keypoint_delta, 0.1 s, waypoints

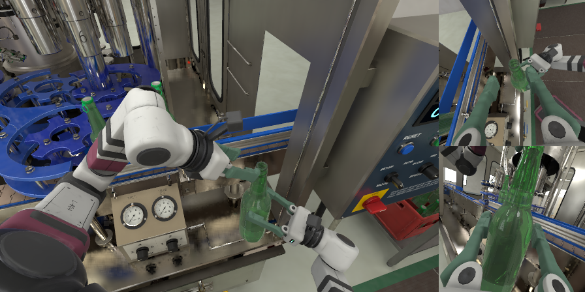R 101 507 328, -85 -19 49, 49 0 87, 74. L 45 347 317, 67 65 37, 50 -2 -87, 52. Head 29 43. Camera 1591, 0 68 73, 100 0 0

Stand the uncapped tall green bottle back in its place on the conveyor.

R500498499504500509494500492 L501500492502498496505498498 E504497
